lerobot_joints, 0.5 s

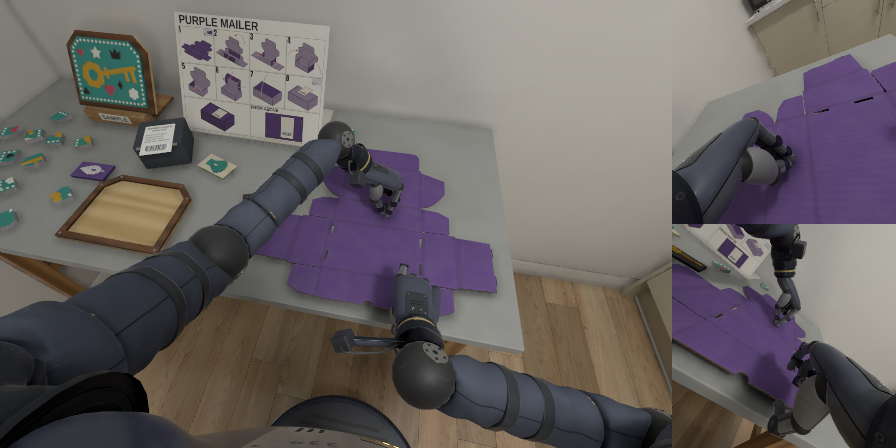R joints 24 31 -80 133 -23 -98 77, 364 -59 38, 27 0 -96, 96 0 27, 29, tips 16 16 107, 16 78 108, 6 44 74, -10 40 66, -22 39 60. L joints 47 4 -36 57 60 -74 -41, 594 -12 16, -16 -8 -98, -37 93 -2, 0, tips 15 -46 122, 24 -49 125, 5 -44 122, -10 -43 56, -22 -42 51. Torso joints 700. Base. Camera 119 14 602, 58 11 -81, 19 -98 0
{"right_j1.pos": 24.1, "right_j2.pos": 30.9, "right_j3.pos": -79.7, "right_j4.pos": 133.3, "right_j5.pos": -23.3, "right_j6.pos": -97.7, "right_j7.pos": 77.3, "right_grip.pos": 31, "right_thumb_x.pos": 16.2, "right_thumb_y.pos": 16.2, "right_thumb_z.pos": 106.8, "right_index_x.pos": 16.1, "right_index_y.pos": 77.6, "right_index_z.pos": 107.6, "right_middle_x.pos": 6.1, "right_middle_y.pos": 43.8, "right_middle_z.pos": 74.3, "right_ring_x.pos": -9.8, "right_ring_y.pos": 40.1, "right_ring_z.pos": 66.1, "right_little_x.pos": -21.5, "right_little_y.pos": 39.1, "right_little_z.pos": 60.0, "left_j1.pos": 46.8, "left_j2.pos": 4.2, "left_j3.pos": -35.6, "left_j4.pos": 57.3, "left_j5.pos": 60.5, "left_j6.pos": -73.9, "left_j7.pos": -41.0, "left_grip.pos": 0, "left_thumb_x.pos": 15.5, "left_thumb_y.pos": -46.2, "left_thumb_z.pos": 122.4, "left_index_x.pos": 23.6, "left_index_y.pos": -49.0, "left_index_z.pos": 125.2, "left_middle_x.pos": 5.2, "left_middle_y.pos": -43.7, "left_middle_z.pos": 121.6, "left_ring_x.pos": -9.8, "left_ring_y.pos": -42.8, "left_ring_z.pos": 56.1, "left_little_x.pos": -22.3, "left_little_y.pos": -41.6, "left_little_z.pos": 50.6, "t1.pos": 700.1, "forward.pos": 0.0, "left.pos": 0.0, "turn_left.pos": 0.0}

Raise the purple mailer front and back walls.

{"right_j1.pos": 24.9, "right_j2.pos": 32.1, "right_j3.pos": -77.7, "right_j4.pos": 129.1, "right_j5.pos": -15.9, "right_j6.pos": -92.8, "right_j7.pos": 78.0, "right_grip.pos": 30, "right_thumb_x.pos": 16.0, "right_thumb_y.pos": 16.5, "right_thumb_z.pos": 106.9, "right_index_x.pos": 16.1, "right_index_y.pos": 78.1, "right_index_z.pos": 108.4, "right_middle_x.pos": 6.1, "right_middle_y.pos": 43.8, "right_middle_z.pos": 74.9, "right_ring_x.pos": -10.0, "right_ring_y.pos": 40.3, "right_ring_z.pos": 65.8, "right_little_x.pos": -20.8, "right_little_y.pos": 38.6, "right_little_z.pos": 59.9, "left_j1.pos": 46.6, "left_j2.pos": 4.0, "left_j3.pos": -35.9, "left_j4.pos": 55.6, "left_j5.pos": 60.2, "left_j6.pos": -73.4, "left_j7.pos": -42.0, "left_grip.pos": 0, "left_thumb_x.pos": 19.8, "left_thumb_y.pos": -75.1, "left_thumb_z.pos": 105.6, "left_index_x.pos": 18.6, "left_index_y.pos": -32.7, "left_index_z.pos": 117.1, "left_middle_x.pos": 4.7, "left_middle_y.pos": -34.4, "left_middle_z.pos": 115.8, "left_ring_x.pos": -9.8, "left_ring_y.pos": -42.9, "left_ring_z.pos": 56.0, "left_little_x.pos": -22.1, "left_little_y.pos": -41.6, "left_little_z.pos": 50.4, "t1.pos": 699.2, "forward.pos": 0.0, "left.pos": 0.0, "turn_left.pos": 0.0}
